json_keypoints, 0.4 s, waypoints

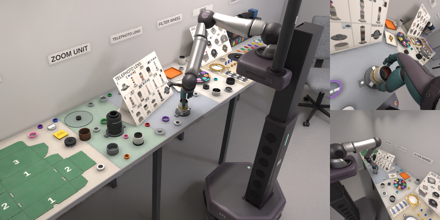R 398 240 71, 0 0 -100, 66 -75 0, 64, tips 15 7 124, 24 86 125, 6 86 126, -10 40 66, -21 39 59. Base. Camera -527 1434 1056, 55 -61 -57, -73 -68 3
{"arm": {"points": [397.8, 239.5, 190.5, 370.3, 271.3, 70.6, 425.7, 208.6, 70.5], "thumb": [15.0, 7.4, 124.4], "index": [24.1, 86.0, 125.4], "middle": [5.7, 86.2, 125.7], "ring": [-9.7, 40.3, 65.6], "little": [-21.1, 38.9, 59.4]}, "base": [0.0, 0.0, 0.000]}

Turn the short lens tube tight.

{"arm": {"points": [398.1, 239.7, 191.2, 356.4, 232.6, 71.4, 438.9, 247.3, 71.1], "thumb": [15.1, 7.6, 124.4], "index": [24.0, 85.8, 125.4], "middle": [5.7, 86.6, 125.7], "ring": [-9.8, 40.3, 65.7], "little": [-20.8, 38.9, 59.5]}, "base": [0.0, -0.2, 0.000]}
